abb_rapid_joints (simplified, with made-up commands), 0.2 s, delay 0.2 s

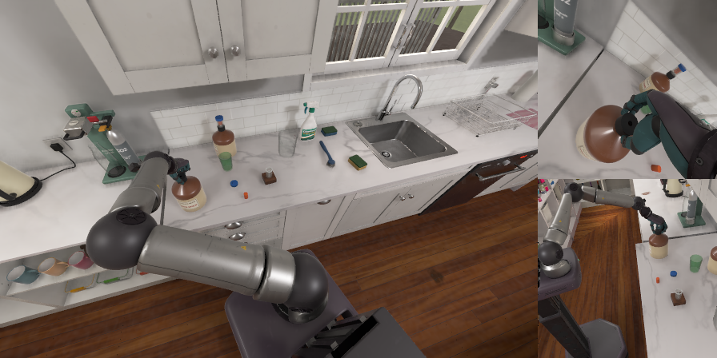R joints -53 64 -59 77 41 33 24, 684 167 186, 1 0 -100, 91 -41 1, 34, tips 5 21 123, 26 68 124, 7 73 125, -10 43 56, -22 42 51. Torso joints 862. Base. Camera 9 117 833, 56 -33 -76, -51 -86 0
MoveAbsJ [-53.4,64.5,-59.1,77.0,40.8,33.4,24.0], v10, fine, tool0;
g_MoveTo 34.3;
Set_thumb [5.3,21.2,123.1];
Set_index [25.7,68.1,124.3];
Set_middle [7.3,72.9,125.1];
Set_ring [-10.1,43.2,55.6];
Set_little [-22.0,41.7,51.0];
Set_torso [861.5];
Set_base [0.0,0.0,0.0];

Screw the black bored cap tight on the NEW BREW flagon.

MoveAbsJ [-53.3,64.5,-59.1,77.0,40.8,33.8,24.2], v10, fine, tool0;
g_MoveTo 58.1;
Set_thumb [12.8,9.9,124.0];
Set_index [23.8,84.3,125.3];
Set_middle [6.9,81.4,125.0];
Set_ring [-10.1,41.2,61.6];
Set_little [-22.0,40.7,54.0];
Set_base [0.0,-0.1,0.0];
